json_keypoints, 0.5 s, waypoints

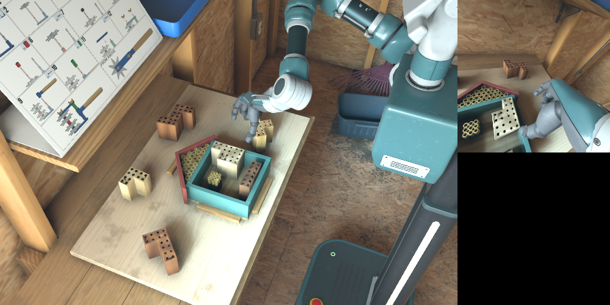R 449 66 151, 21 24 -95, 75 -66 0, 50, tips 15 2 124, 15 91 125, 6 43 74, -10 40 66, -22 39 60. Base. Camera 116 899 1077, 27 -60 -75, -92 -40 -1
{"arm": {"points": [423.7, 37.6, 264.7, 422.8, 89.5, 150.9, 475.5, 42.9, 151.0], "thumb": [14.9, 2.2, 124.5], "index": [14.8, 91.4, 125.4], "middle": [6.5, 43.5, 74.5], "ring": [-10.1, 40.5, 65.9], "little": [-21.7, 39.5, 59.6]}, "base": [0.0, 0.0, 0.000]}

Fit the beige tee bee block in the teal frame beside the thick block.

{"arm": {"points": [432.7, -20.6, 261.0, 403.5, 29.0, 150.0, 473.0, 20.8, 150.1], "thumb": [14.8, 2.5, 124.5], "index": [15.1, 92.1, 125.5], "middle": [6.5, 43.5, 74.6], "ring": [-10.2, 40.4, 65.5], "little": [-21.0, 39.5, 59.0]}}
